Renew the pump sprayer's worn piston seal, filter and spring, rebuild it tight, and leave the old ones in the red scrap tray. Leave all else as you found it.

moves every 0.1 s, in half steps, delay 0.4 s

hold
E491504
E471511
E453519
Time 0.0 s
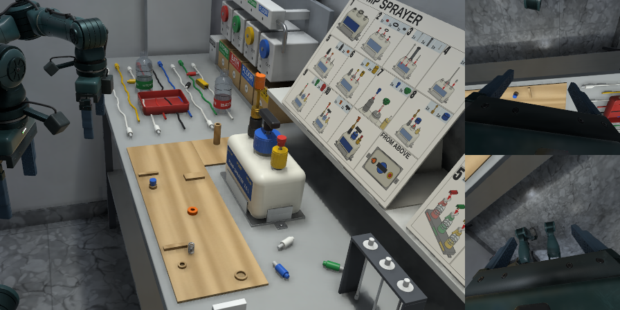C530 R422625423500600500502500400110e394583354 L429645521500600499499501600110e377601574

E450520
E465514
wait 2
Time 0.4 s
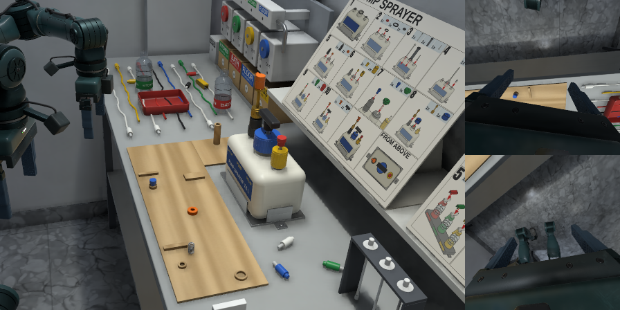C530 R422625423500600500502500400110e394583354 L429645521500600499499501600110e377601574

hold
hold
hold
hold
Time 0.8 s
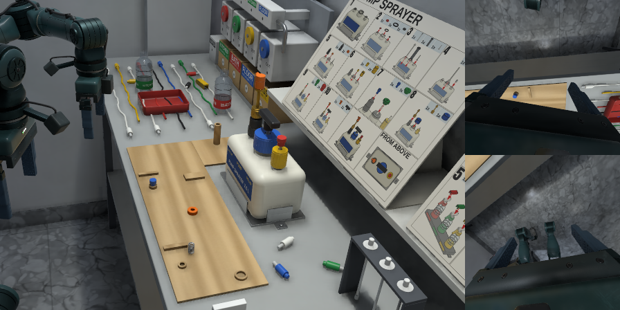C530 R422625423500600500502500400110e394583354 L429645521500600499499501600110e377601574

R500498500 L500498500
R500492500e500492500 L500492500e500492500
R500480500e500480500 L500480500e500480500
R500468500e500466500 L500468500e500466500
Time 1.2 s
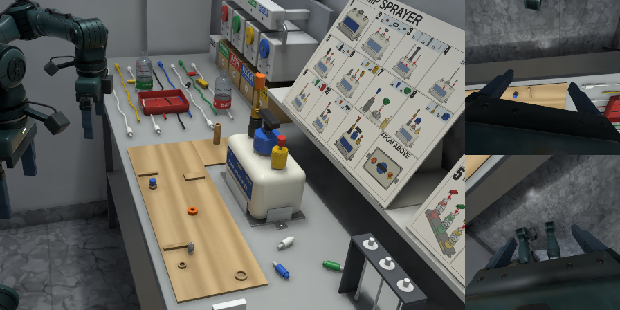C530 R422625423500600500502500400110e394583354 L429645521500600499499501600110e377601574

R500456500e500458500 L500456500e500458500
R500448500e500454502 L500448500e500454498
R500450500e500456502 L500448500e500456498
R500456500e500458500 L500456500e500458500
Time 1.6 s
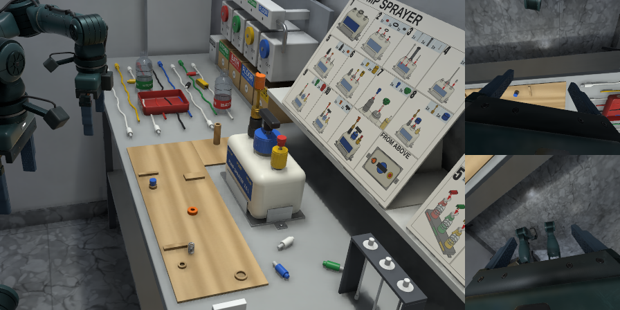C530 R422622423500600500502500400110e394581354 L429642521500600499499501600110e377599574

R500458500e500458500 L500460500e500458500
R500460500e500458500 L500460500e500458500
R500460500e500458500 L500458500e500458500
R500458500e500458500 L500458500e500458500
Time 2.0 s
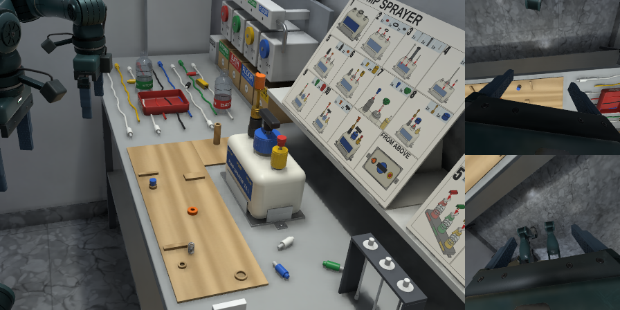C530 R422611423500600500502500400110e394571355 L430631521500600499499501600110e377589574

R498458500e500460500 L500458500e500460500
R500462500e500462500 L500462500e500462500
R500466500e500462500 L500464500e500462500
R500464500e500462500 L500462500e500462500
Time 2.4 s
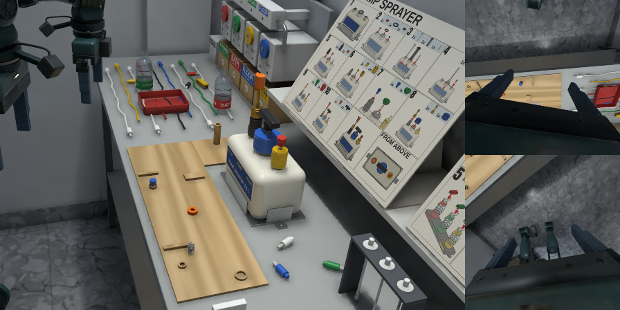C530 R422602423500600500502500400110e394562355 L430622521500600499499501600110e377580574

R500462500e500462500 L500462500e500462500
R500460500e500462500 L500462500e500462500
R500464500e500462500 L500464500e500462500
R500472500e502464498 L500470500e500464500
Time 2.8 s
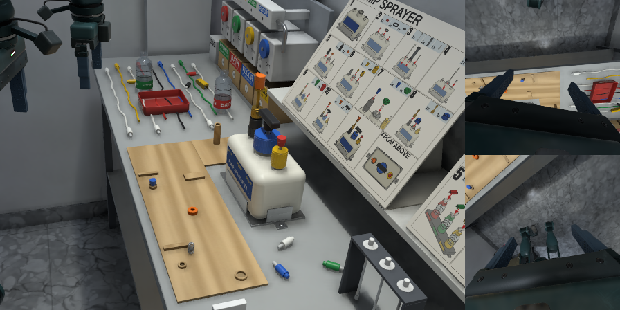C530 R422594423500600500502500400110e394554355 L430614521500600499499501600110e377572574

R500484500e502476498 L500484500e500474502
R500494500
hold
hold
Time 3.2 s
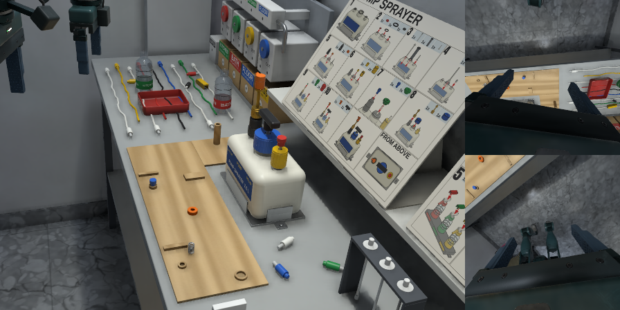C530 R422586423500600500502500400110e394546355 L430606521500600499499501600110e377564574

hold
hold
L500494500
L500488500
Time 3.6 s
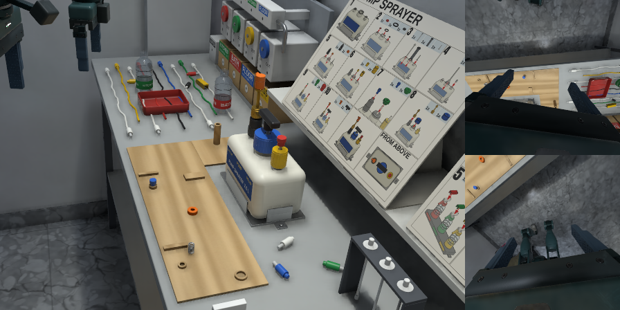C530 R422585423500600500502500400110e394543354 L430605521500600499499501600110e377560574

L500486500
L500486500
L500486498
L500486498
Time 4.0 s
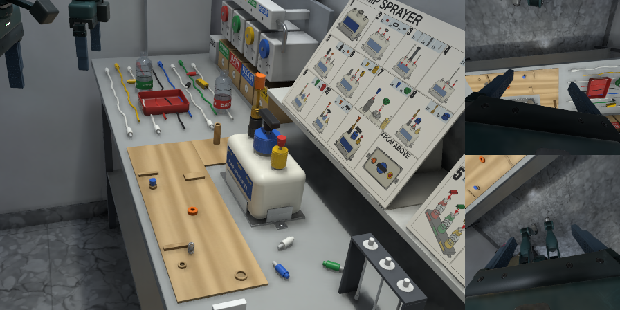C530 R422585423500600500502500400110e394543354 L430604521500600499499501600110e377560574

L500488500
L500488502
hold
L500498500
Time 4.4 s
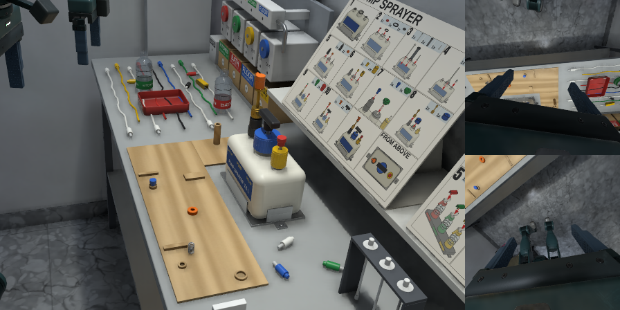C530 R422585423500600500502500400110e394543354 L430601520500600499499501600110e377559573

hold
hold
B503500502
B511499508
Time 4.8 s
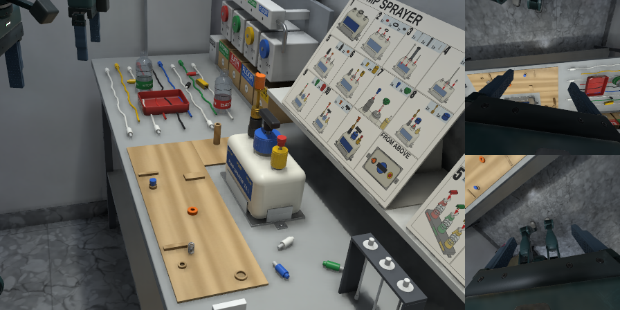C530 R422585423500600500502500400110e394543354 L430599521500600499499501600110e377559573

B523498517
B536498525
B547497533
B555497539
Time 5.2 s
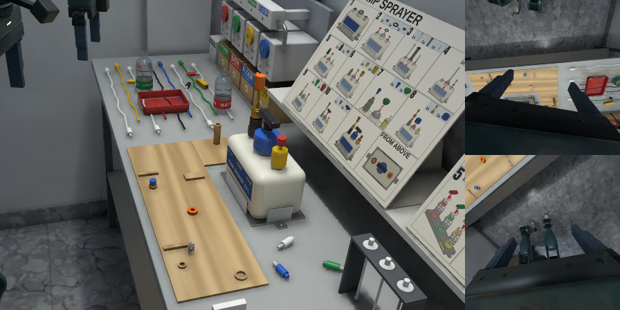C530 R423585424501600500502500400110e395543355 L430599521500600499499501600110e378559573

B561497543
B564497545
B565497546
B562497544
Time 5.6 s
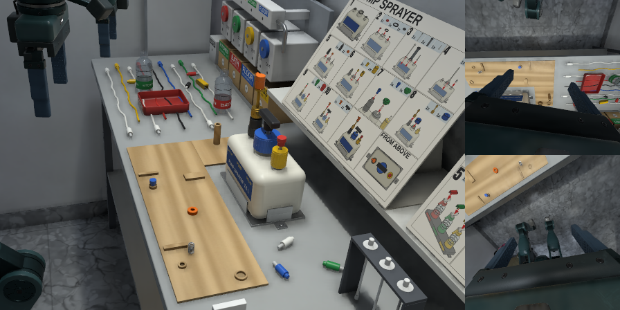C530 R441585431501600500510500401110e415543359 L440599529501600499490501600110e383559576

B558497541
B551497536
B542498530
B531498523
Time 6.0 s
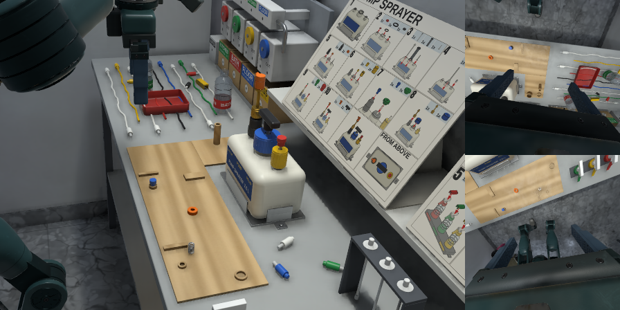C530 R467585445500600500522500402110e454542372 L455599542500600499479501598110e393559583

B519499514
hold
hold
R498502495500500500460 L499498496500498500460 B500500500
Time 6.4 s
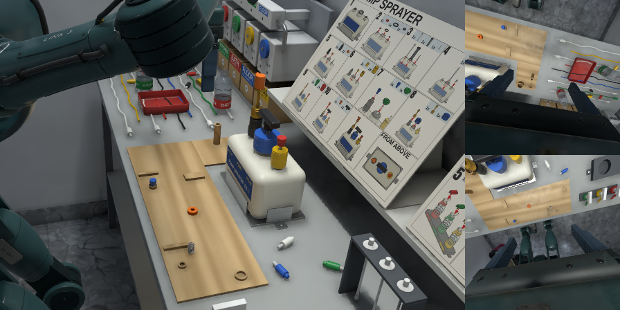C530 R492585462500600500533500406110e485543387 L468599557500600499467501594110e401559590

R507524479500500500460 L519498481500484500460
R518552462500500500460 L543496462502468501460
R522578438500500500460 L562494440502454501460
R526592422500500500460 L573492426503444499462
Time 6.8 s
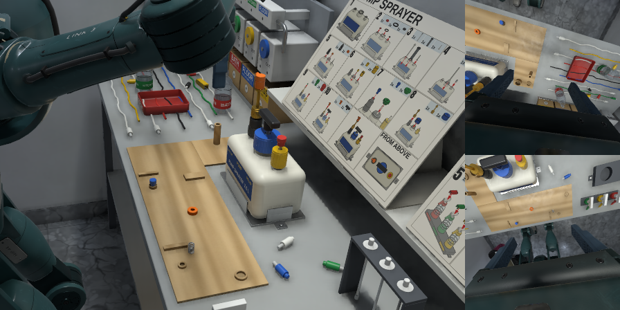C530 R494585465500600500535500406110e491543391 L469599559501600499466501594108e402559591

R527602418500500500461e478554424 L582494421501438498500e591474443
R529602419 L584496422500438500500e587474436
R529600419 L582498421501438498500
R527596420 L580500420501436498500
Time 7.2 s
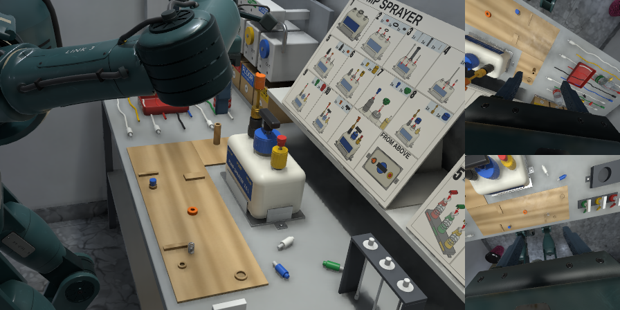C530 R498597455500600500535500406074e491549383 L479598550500600500442500581072e412556587

R521578435 L582504421499436497500
R516556455498500499500 L582508421499436497500
R510528478 L581516423501438498500
R503510492 L581522423501438498500e560506392
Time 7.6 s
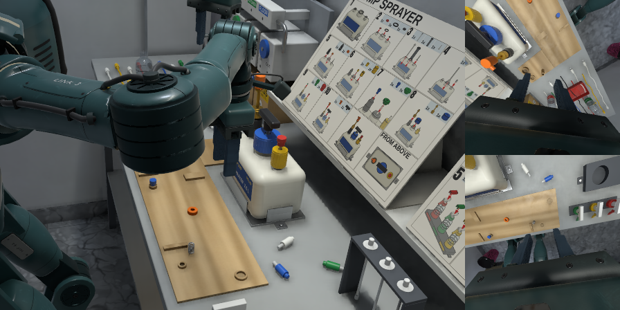C530 R505619438500600501535500406040e486561367 L497598533500600501412499547048e432551574

R501500498500500500500 L578536426501442498500
L571548432501446496500
L550558454501462496500
L530554477499480497500
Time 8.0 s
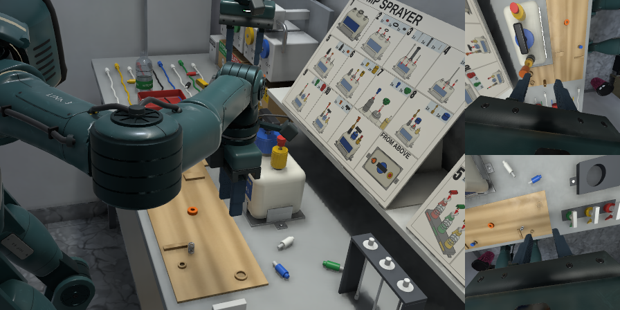C530 R508629430500600500535500406040e482567360 L515600516499600500400499501048e448552555

L513534494499492497500
hold
hold
hold
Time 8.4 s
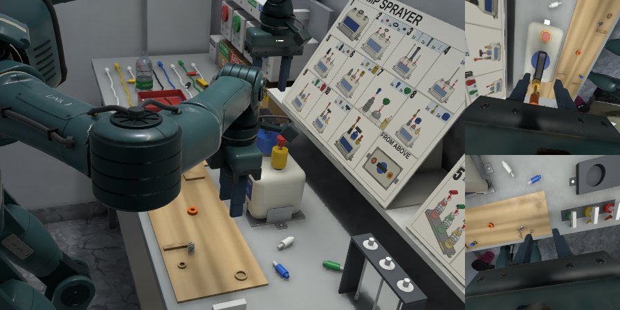C530 R508629430500600500535500406040e482567360 L527611504499600501405500468048e458558533

L504528501
L506556500
L504568499
L503560499
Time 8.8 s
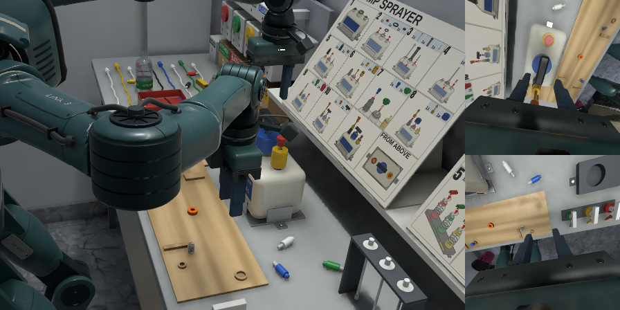C530 R508629430500600500535500406040e482567360 L528613503500600500406500466048e458560531

L500536500
hold
L500500500
hold
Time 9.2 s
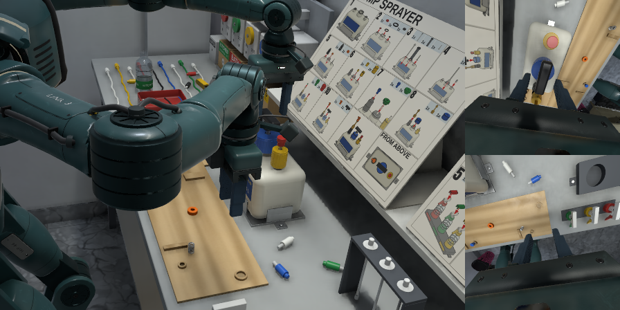C530 R508629430500600500535500406040e482567360 L529625504500600500406500466048e459566531

L500500500500500500464
hold
hold
hold
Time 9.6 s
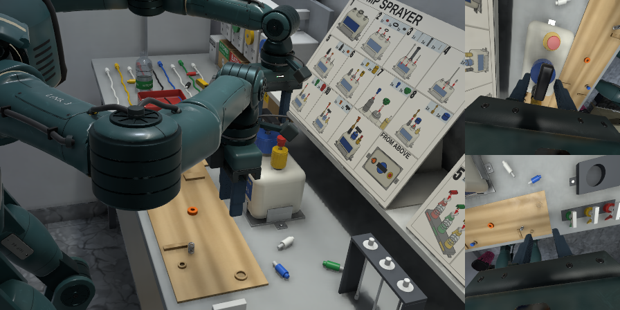C530 R508629430500600500535500406040e482567360 L529628503500600500406500466048e459568531

hold
hold
L500494500
L500470500e502478494
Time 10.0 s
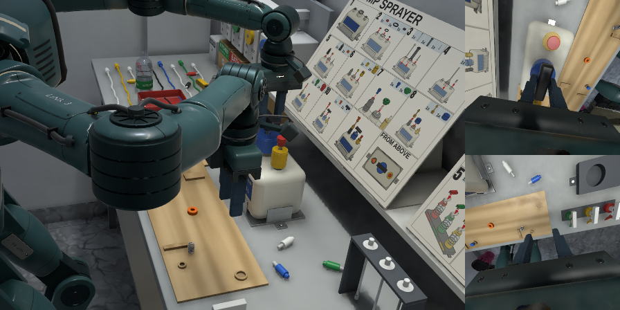C530 R508629430500600500535500406040e482567360 L529628503500600500406500466025e459568531

L500444500
L498432499
L498434499
L500446500
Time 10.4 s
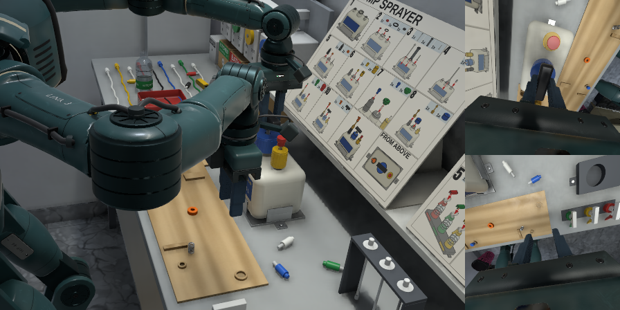C530 R508629430500600500535500406040e482567360 L529627503500600500406500466021e459568531

L500456500
L501458498
R501498504 L497448503
R510494525 L478444520
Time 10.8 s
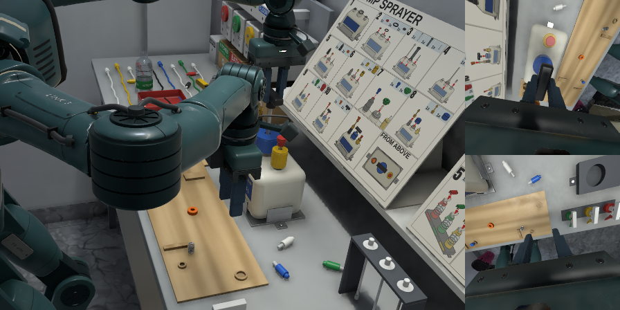C530 R508629430500600500535500406040e482567360 L529613504500600500406500466021e459561531

R525490549 L460446541e474458573
R535486574 L441470564e462464605
R542484590 L425496577e450480622
R547482600 L417522583e440498625
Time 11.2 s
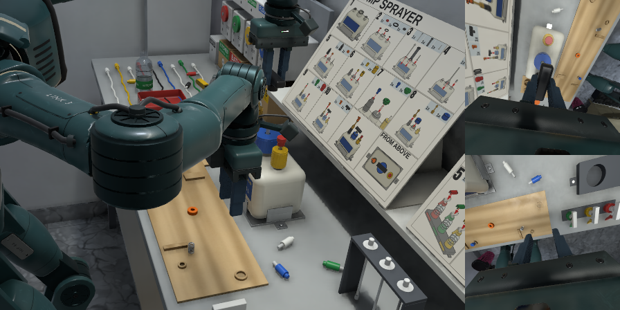C530 R508629431500600500535500406040e482567360 L528603504500600500406500467021e458557528

R547480604 L414540584e435510615
R549478607 L418560581e434520601
R551478608 L422572576
R551480606 L428584570
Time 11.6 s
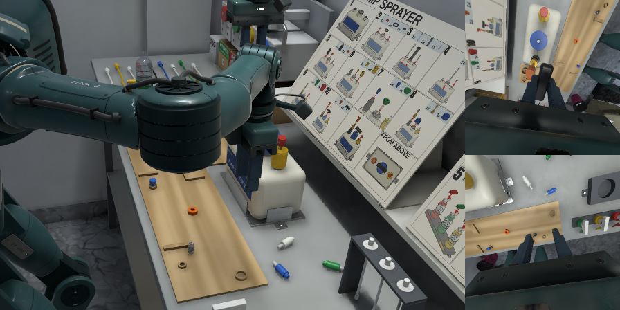C530 R516626447500600500535500406040e491564374 L515598517501600500406501467021e450550549

R549482601 L437590562
R540484583 L444600554
R530488560 L451608546499500502500
R518492532 L461614537e469546527
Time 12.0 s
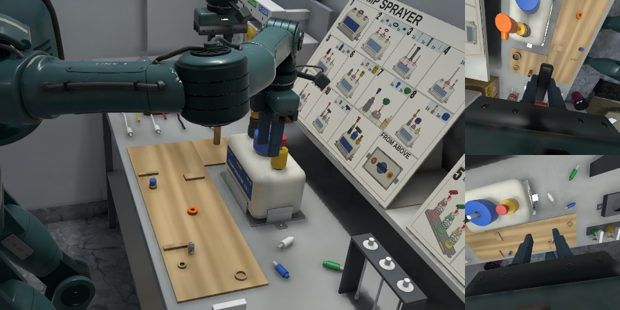C530 R526621470499600500535500406040e499562398 L497611534501600500406501467021e435553572

L470618530e479544518
R502500501 L479620522e490548509
L486620514e503550499
L494604506
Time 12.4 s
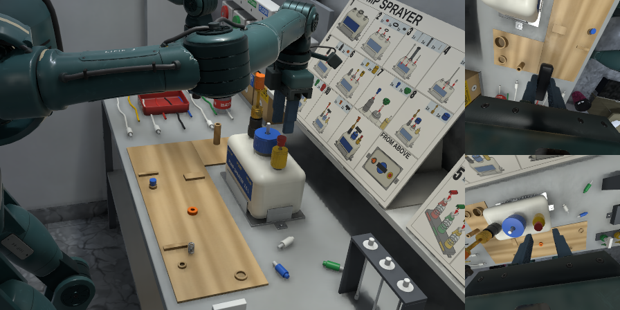C530 R533618486499600500535500406040e499563419 L486633545500600500406500466021e424564583

L499578502
L500552500
L500532500
L500514500
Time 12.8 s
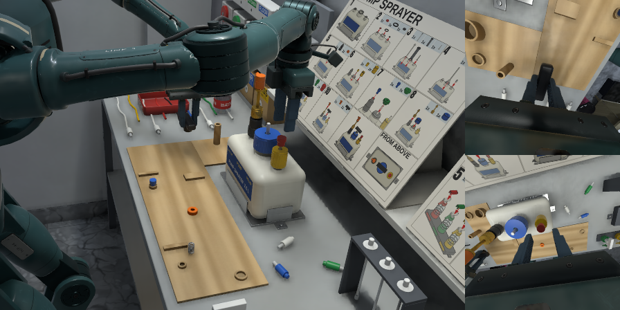C530 R534618487500600500535500406040e499563420 L482655549500600500406500466021e422574585

hold
L500500500
hold
hold
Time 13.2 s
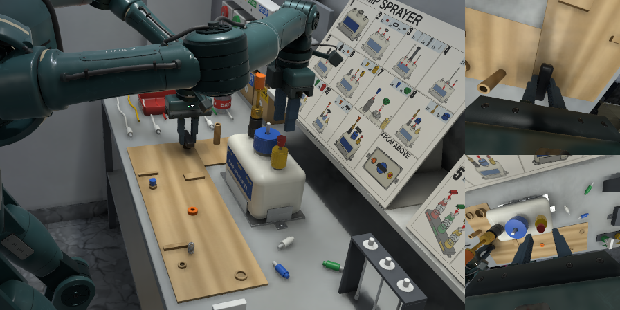C530 R534618487500600500535500406040e499563420 L481669549500600500406500466021e423580584

L500502500
L500504500
L500506500
L500506500
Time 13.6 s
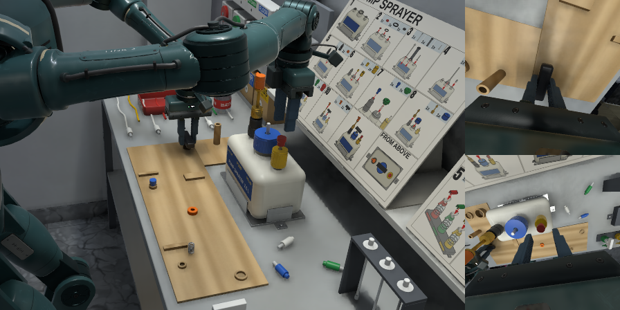C530 R534618487500600500535500406040e499563420 L481669549500600500406500466021e423581584

L500506500
L500506500
L500500500
hold
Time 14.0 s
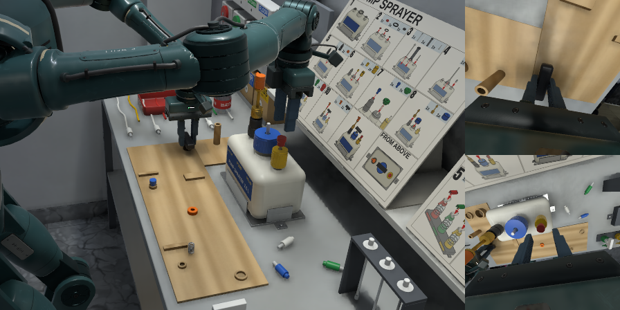C530 R534618487500600500535500406040e499563420 L481670549500600500406500466021e424581583

hold
hold
hold
hold
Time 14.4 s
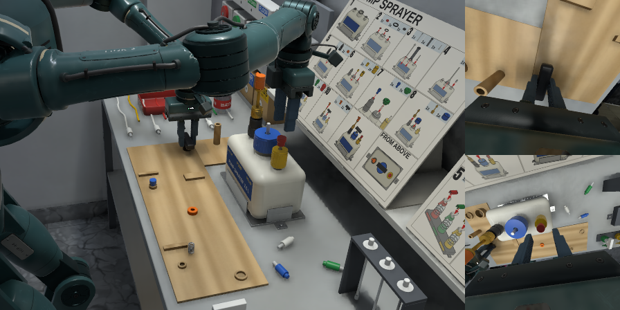C530 R534618487500600500535500406040e499563420 L481670549500600500406500466021e424581583

L500500500500500500527
hold
hold
hold
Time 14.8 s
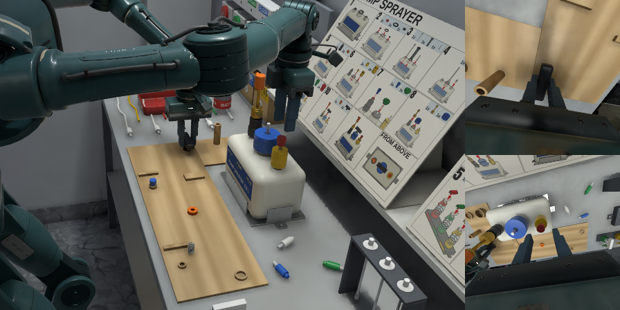C530 R534618487500600500535500406040e499563420 L481670549500600500406500466021e424581583

hold
hold
R499512502 L500486500
R500530506 L500460500
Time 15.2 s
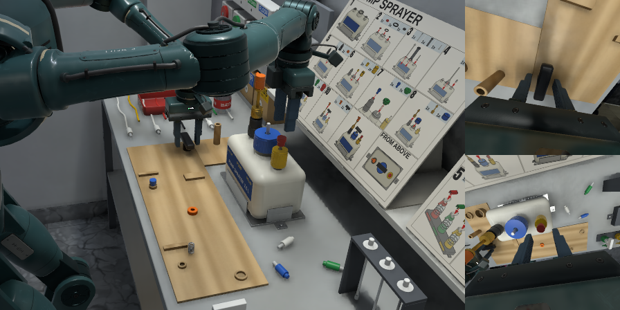C530 R534618487500600500535500406040e499563420 L481670549500600500406500466047e424581583

R500546506 L498448499500510500500
R501550503 L496454501500528500500
R500538500 L492462499499554502497
R500518500 L488462498499582502500e488474509
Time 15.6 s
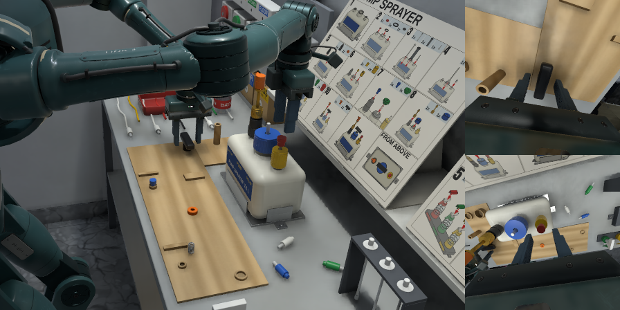C530 R534620487500600500535500406040e499563420 L481668549500600500406500466048e423581584

L484462498500600500500e487474508
L484464498500608500500e485476507
L484466498499610502500
L484468498501610503500
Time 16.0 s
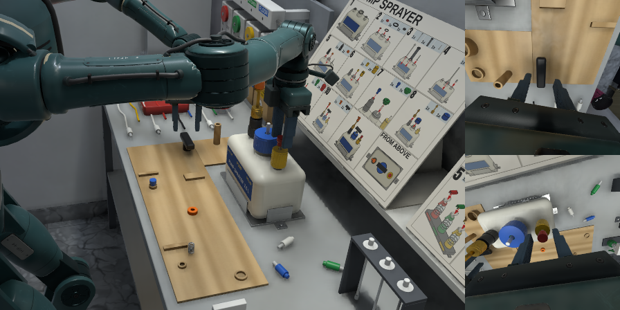C530 R534628488500600500535500406040e500568422 L480658549500600500400500495045e421576586

L485466499499610502500
L484468498499610502500e482484508
L484470498499612502500e488482504
L484470498500612500500e485486505
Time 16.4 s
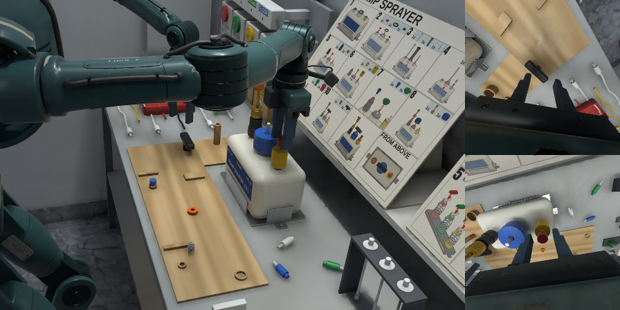C530 R534629488500600500535500406040e500569421 L477650549500600500427500568045e417571587

L484472498499610502500e485488505
L484470498499610502500e485488505
L484472498499612502500e483490507
L484470498500612500500e486490503
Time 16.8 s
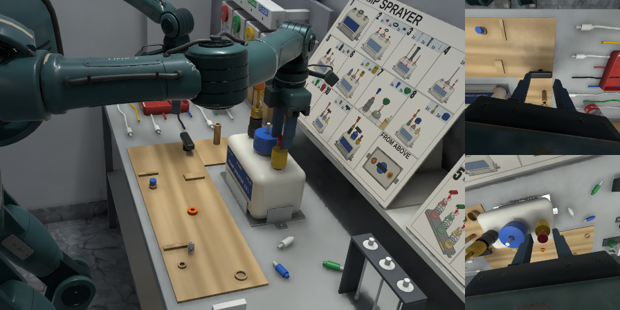C530 R534629488500600500535500406040e500568421 L473643548500600500500500600045e414568589

L484472498500610500500e486490503
L484472498500608500500e486494503
L485476499499596502500e489492502
L489482500501574503500
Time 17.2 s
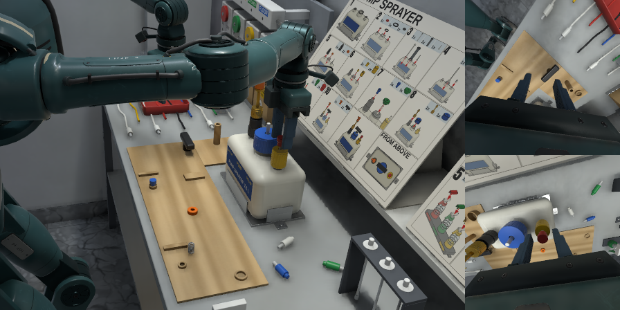C530 R534628488500600500535500406040e500568421 L470637548500600499574500568045e410566590

L494488500500548500500
hold
L500500500500504500500
hold
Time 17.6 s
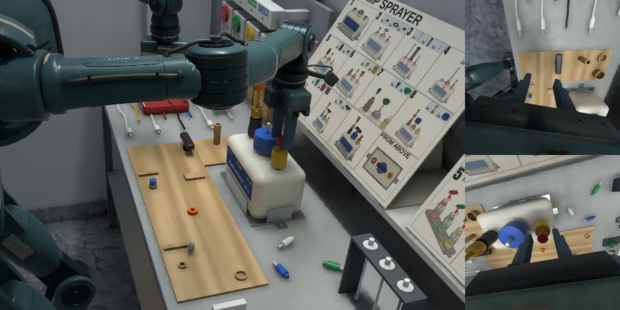C530 R534629488500600500535500406040e500568421 L467631548500600500600500500045e407564591

hold
hold
R498500499500500500471
hold
